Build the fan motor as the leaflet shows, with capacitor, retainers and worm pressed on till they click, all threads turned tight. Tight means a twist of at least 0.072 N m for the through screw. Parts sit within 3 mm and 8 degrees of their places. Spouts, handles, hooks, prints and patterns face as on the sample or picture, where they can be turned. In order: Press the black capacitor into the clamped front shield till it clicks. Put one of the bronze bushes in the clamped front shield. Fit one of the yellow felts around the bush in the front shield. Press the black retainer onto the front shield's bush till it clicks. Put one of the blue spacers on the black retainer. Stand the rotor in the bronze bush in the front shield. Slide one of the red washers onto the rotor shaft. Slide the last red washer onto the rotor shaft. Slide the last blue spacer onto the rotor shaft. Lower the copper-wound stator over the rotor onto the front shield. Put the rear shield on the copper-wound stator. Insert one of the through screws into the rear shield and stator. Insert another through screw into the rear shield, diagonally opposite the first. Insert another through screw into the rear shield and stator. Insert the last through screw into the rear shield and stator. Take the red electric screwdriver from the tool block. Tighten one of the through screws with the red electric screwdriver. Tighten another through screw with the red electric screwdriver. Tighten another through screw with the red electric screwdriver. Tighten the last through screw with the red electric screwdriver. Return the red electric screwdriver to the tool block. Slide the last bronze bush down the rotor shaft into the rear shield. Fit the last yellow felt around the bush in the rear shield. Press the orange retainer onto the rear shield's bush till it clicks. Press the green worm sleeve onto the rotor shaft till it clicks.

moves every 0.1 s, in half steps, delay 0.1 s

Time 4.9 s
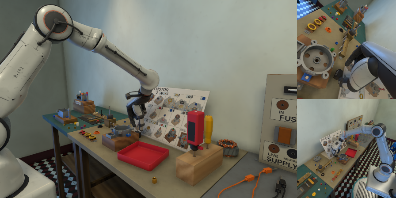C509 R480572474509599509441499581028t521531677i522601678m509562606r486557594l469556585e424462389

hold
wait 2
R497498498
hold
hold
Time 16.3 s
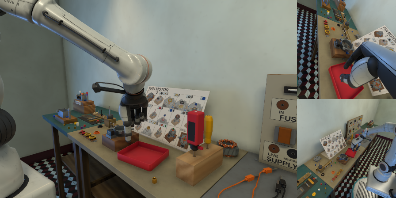C509 R477560408498600503490497599008t521545677i522587678m509562605r486557594l470556584e397448361

R552514431498536499500
R552514431499536497500
R551514433498536496500
R551514433497534498500
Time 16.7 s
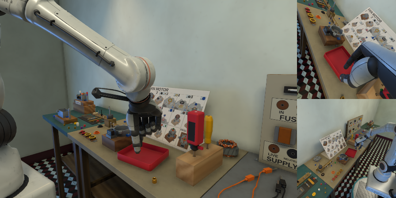C509 R488563392499600503518497598008t521545677i522588678m509562605r486557594l470556585e399448359

R551516433497534498500
R547522439498534496500
R536534452498530496500
R523540470498522499500
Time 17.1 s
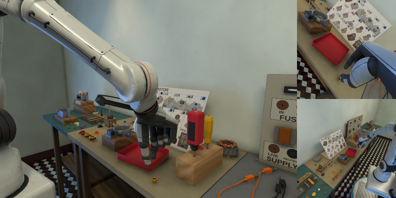C509 R499567378499600503542497591008t521545677i522588678m509562605r486557594l470556585e403449357

R512542484498516499500
R503530495498508496500
R497514501
R499502502498500499500
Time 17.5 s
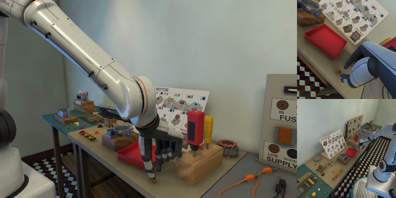C509 R501575375500600503551498586008t521545677i522588678m509562605r486557594l470556585e407450355

hold
R499500502
hold
hold
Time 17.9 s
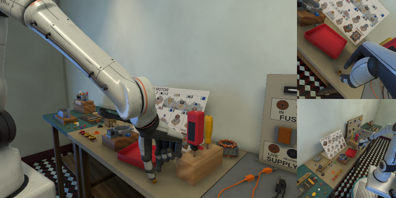C509 R501575375500600502551498586008t521545677i522588678m509562605r486557594l470556585e407450355

R499500502
hold
R499500502
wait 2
R496512507
R493526512
R493530507
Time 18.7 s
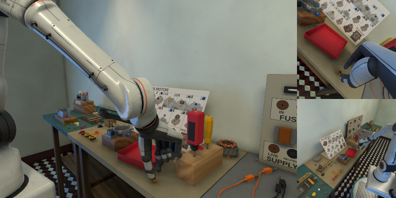C509 R501576376500600502551498586008t521545677i522588678m509562605r486557594l470556585e407450356

R496526502
R498516499
hold
hold
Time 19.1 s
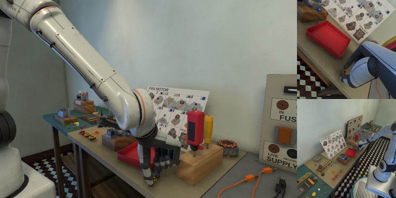C509 R500582377500600502551498586008t521545677i522588678m509562605r486557594l470556585e410451355

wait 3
R500498500
hold
hold
R500498500
hold
Rt500504500i501496500
Rt500506500i501494500
Ri501494500
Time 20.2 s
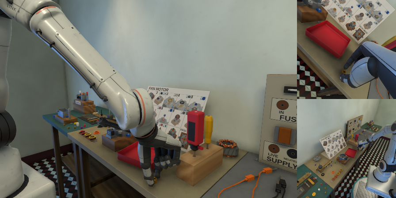C509 R500582377500600502551498586007t521546677i522587678m509562605r486557594l470556585e410451355

Rt500505500i500494500
Rt500503499i500496499r500500499l500500499
Rt501505498i501494498m500500496r500500496l501500496
Rm500499495
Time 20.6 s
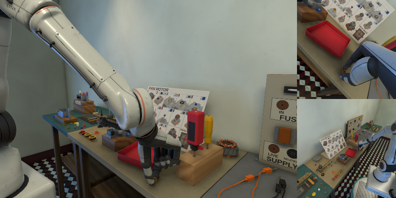C509 R500581377500600502551498586001t521549677i522583679m509562605r486557594l470556584e410451355

Rt501509498i501493498r500500496l501501496
Rm500500495r500500496l500501496
hold
Rt500507498m500500496r500501497l500501497
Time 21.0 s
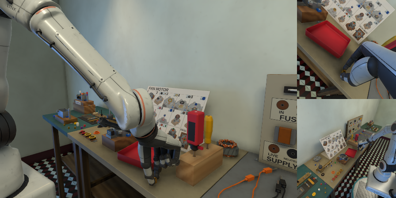C509 R500582377500600502551498586001t521550677i522583679m509561600r486557588l470556579e410451355

R500498500i501492498m500501497r499501497
R499486502500504500500
R497470505500508500500m500501498r499502498
R491452515498514499500
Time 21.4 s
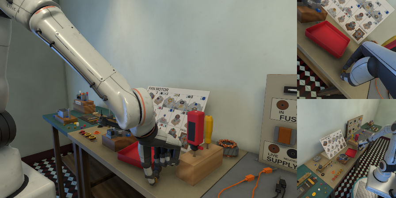C509 R500580377500600502552498585001t520550677i522582679m509563595r486558585l469558576e409451355

R483442532498520499500
R470448557500526500500
R463462576500528500500
R460474581500528500500t502508498i501494498
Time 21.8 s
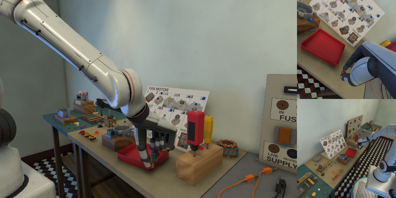C509 R497570384500600502564499577001t520550677i522582679m509563594r485559584l469558576e395448358

R462480573501526498500
R468484565501522498500
R472488553500518500500
R477490545502516501500
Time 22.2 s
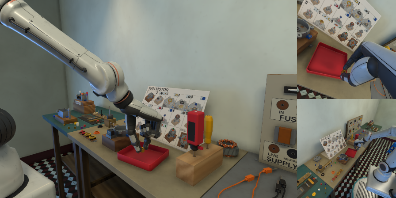C509 R489565400501600500578499562001t520550677i523582679m509563594r485559584l469558576e380447358

R478490543502516501500
R478488543502514501500
R478488543503514499500
R479490541503514499500
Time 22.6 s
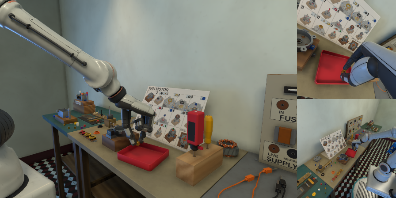C509 R484564410501600500585499553001t520550677i523582679m509563594r485559584l469558576e375448355

R479492541502514501500
R480492540501514503500
R479490541500514500500
R476488546500516500500t503508498
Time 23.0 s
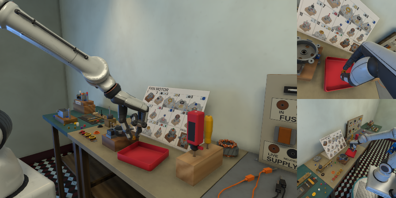C509 R480562418501600500590499543001t520550677i523582679m509563594r485559584l469558576e374448353

R476488551500518500500
R475488555500520500500
R467486569502524501500
R460482581502528501500
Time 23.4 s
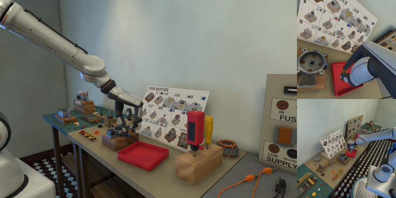C509 R475559429502600499595499530001t522549677i523582679m509563594r485559584l469558576e377448352

R456484588500530500500
R459494585500530500500
R468518567501526503500
R476538546501522503500
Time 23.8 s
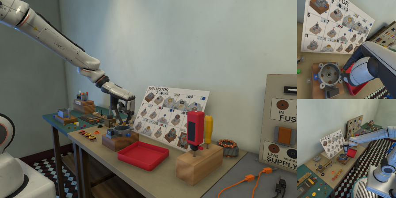C509 R466556447503600499600497508001t522549677i523582679m509563594r485559584l469558576e385447360

R489544522501512503500
R498538503
R500524496
hold
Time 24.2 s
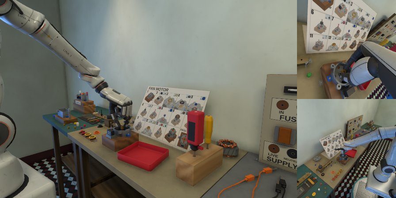C509 R463564454502600499600498497001t522549677i523582679m509563594r485559584l469558576e390448371

R499500497
hold
R501500498
hold
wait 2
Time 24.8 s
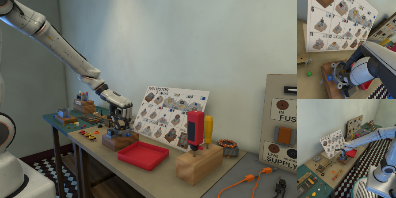C509 R463566454501600499600499498001t522549677i523582679m509563594r485559584l469558576e390448371

R499498497
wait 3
R502502497499500502500
R502504497
R501506498501500503500
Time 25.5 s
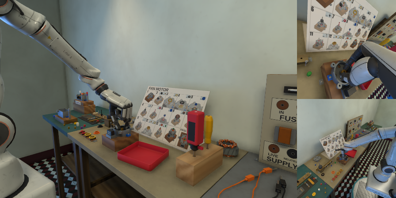C509 R463566453501600499600499498001t522549677i523582679m509563594r485559584l469558576e391448371

R499506497
R499506497
R499506497
R501506498
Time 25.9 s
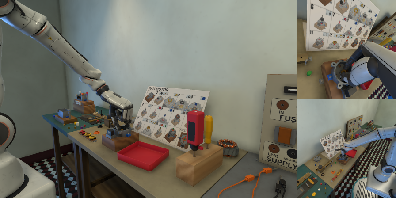C509 R463567453500600499600500498002t522549677i523582679m509563594r485559584l469558576e391448371

hold
Rt500508498
hold
Rt500506499i501496499
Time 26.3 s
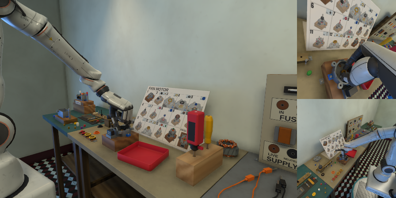C509 R463568453500600499600500498002t522549677i523582679m509563594r485559584l469558576e391448372

Rt500502500i500499500
Rt501500500i500501500
Rt501499500i500501500
Rt501498500i500502500
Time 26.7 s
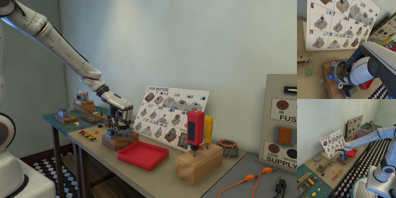C509 R463568453500600499600500498003t522548678i523582679m509563594r485559584l469558576e391448372

Rt500498500i499503500
Rt500496499i499505499m500500502r500499502l500500501
Rt499498499m500500503r500499503l500499502
Rt499500499
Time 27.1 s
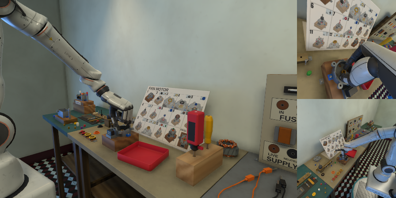C509 R464568453500600499600500498007t522546678i522585678m509563595r486559584l469558576e391448372

Rm499500503r500500503l500500502
Rm499500503r500500503l501500502
Ri499502501m500500503l501500502
Rm500500503r500500503l501500502
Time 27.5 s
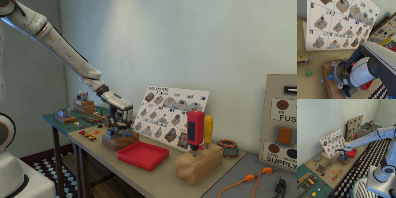C509 R463568453500600499600500498008t521545677i522586677m509563600r486558589l469557580e391448372

Ri499503501m500500503r500500503l500500502
Rm500500503r500500503l500500502
R501496498m500500503r500500503l500500502
R501484498r500499502l501500502
R501468498m500499502l501499501
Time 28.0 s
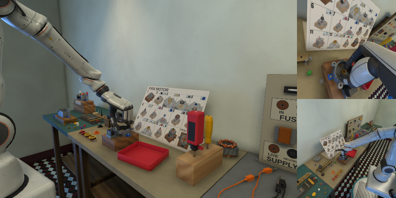C509 R463568453500600499600500498008t521545677i522587678m509563603r486558592l469557583e391448372

R498462499i500500501r500499501l501499501
R498462499i500499500
R500476500
hold
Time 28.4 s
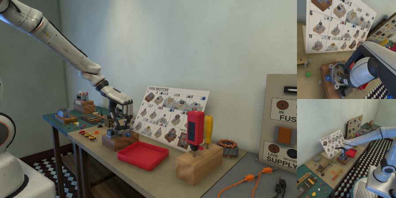C509 R463561453500600499600500498008t521545677i522589679m509562605r486557594l470556584e389448368

hold
R499500497
hold
Rt500494502i499509502
Rt499476504i498529504
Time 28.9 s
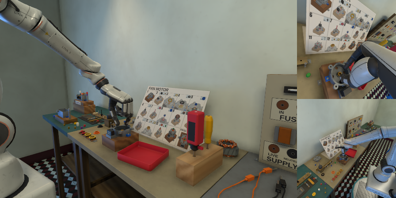C509 R463560453500600499600500498008t521545677i522588678m509562605r486557594l470556584e389448368

Rt500456502i498548500
Rt501450497i500548495
Rt501462495i502532494
hold
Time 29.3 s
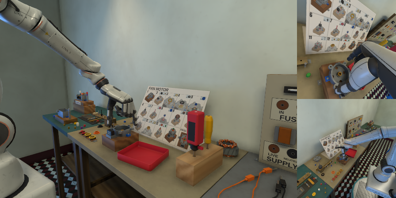C509 R463560453500600499600500498082t521497678i520640678m509562605r486557594l470556584e389448368

Ri501505499
hold
hold
R490490501t500506501i500497501
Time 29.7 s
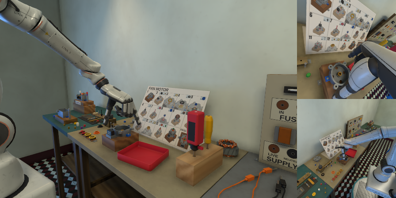C509 R463560453500600499600500498099t522485675i522649676m509562605r486557594l470556584e389448368

R479482504t500512501i500492502
R468484506t500515501i500489502
R457492509498500499500t500512500i500489501
R449496511t500512500i500488500
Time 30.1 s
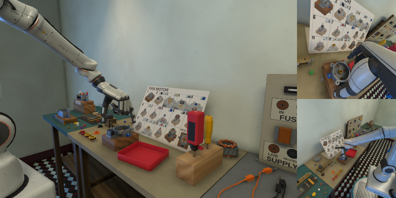C509 R458557454500600499600500498080t522499677i522639678m509562605r486557594l470556584e388447366

R443496512t499513500i499489500
R443498512500500500500t499514500i499489500
R443498512t500512500i500489500
R441502513t500509497i500490500
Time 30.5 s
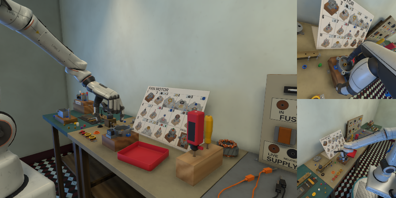C509 R446557457502600499600498498057t521514677i521624678m509562605r486557594l470556584e386447365

R443504512500500500500t500508493i500490498
R446510512t501509485i500489490
R445518513t501508485i501488483
R450526512t500503492i502489481
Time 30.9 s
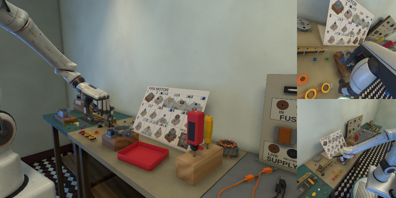C509 R433558461503600499600497497036t522527666i521608672m509562605r486557594l470556584e386447366

R455534508t501506492i502490488
R464542506500500500500t502508494i501497495
R474546505t501505495i500497499
R485544502t500501498i500498500
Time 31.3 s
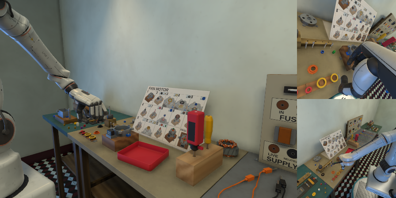C509 R424566463504600498600496497023t524535655i524598656m509562605r486557594l470556584e385448371

R490542501
R496536500t500501500
R498532499t500502500
R499526497t501502500
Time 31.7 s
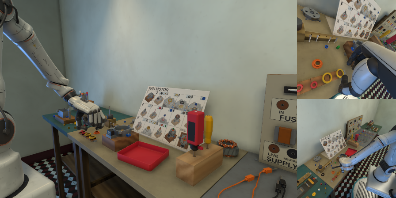C509 R422575463504600498600496497022t523535654i524596657m509562605r486557594l470556584e385449378

R499520497
R501510498
Rt500501500
hold
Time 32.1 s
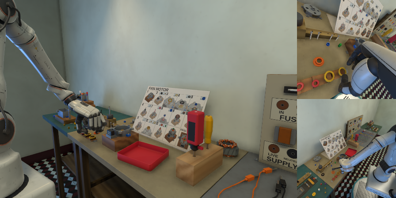C509 R422579463503600498600497498021t524537654i524596657m509562605r486557594l470556584e385450381

hold
R501510498
R500520500501500498500
R500524500
R501518498
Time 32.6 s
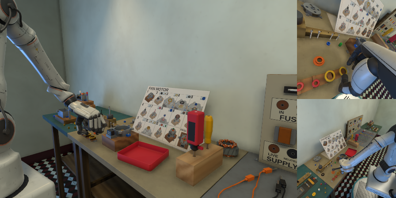C509 R422582463504600499600496497020t524537654i524596657m509562605r486557594l470556584e385450383

R501510498
R501502498
hold
hold
Rt500502500i500497500
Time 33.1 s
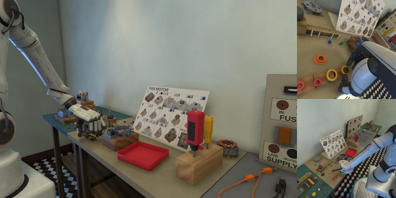C509 R422584463504600499600496498020t524537654i524596657m509562605r486557594l470556584e385451385

Rt501505500i501495500
Ri501495500
Rt500503500i500495500
Rt500502500i501495500
Ri501495500
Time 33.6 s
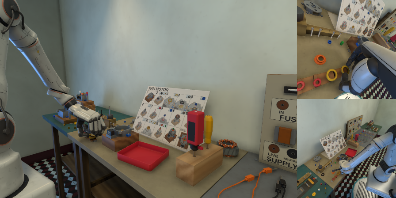C509 R422584463504600499600496498013t525542654i525591657m509562605r486557594l470556584e385451385

Rt500499499i501498499m500500499r500500499
Rt500501499i500498498m500500496r500500496l501501497
Rm500499495
Rt501505499i500496499m500500495r500500496l501501496
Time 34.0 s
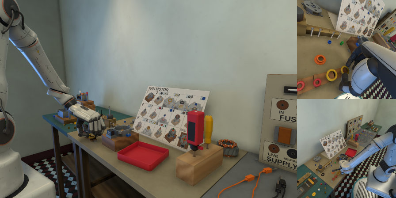C509 R422584463504600499600496497013t524540654i525589657m509562604r486557593l470556583e385451384

Rm500500495r500500496l500500497
Rm500500496r500500496l500500497
Rt500504499m500500496r500501496l500501497
R501496498m500501497l500501497
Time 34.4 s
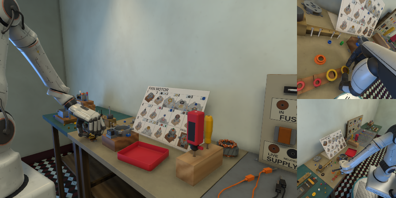C509 R422584463504600499600496498013t525541655i525589657m509562597r486557588l470557579e385451384

R501484498
R504468498r500502498
R512448496
R526436492
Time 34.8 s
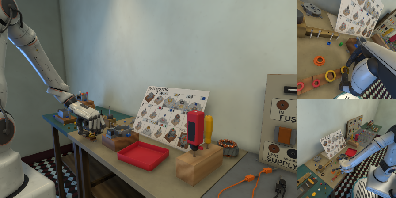C509 R422581463504600499600496497013t524541655i525589657m509562594r486558585l469558576e385450382

R551434486
R573438481
R587452476
R594466473
